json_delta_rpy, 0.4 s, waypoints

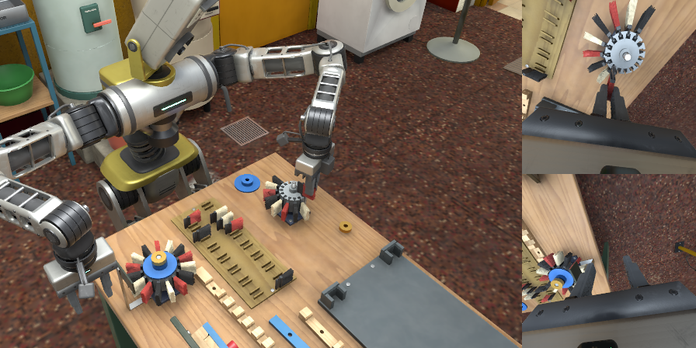R 439 -420 187, 0 0 -100, -6 -100 0, 50. L 466 159 137, 0 0 -100, -25 97 0, 8. Base. Camera 1052 -566 1010, -54 51 -67, 67 74 2

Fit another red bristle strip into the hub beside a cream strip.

{"right": {"position": {"x": 0.0, "y": -0.2, "z": 0.0}}, "left": {"position": {"x": 4.8, "y": 12.1, "z": -11.3}, "rotation": {"roll": 0.0, "pitch": 0.0, "yaw": -4.5}, "grip": 0.00}}
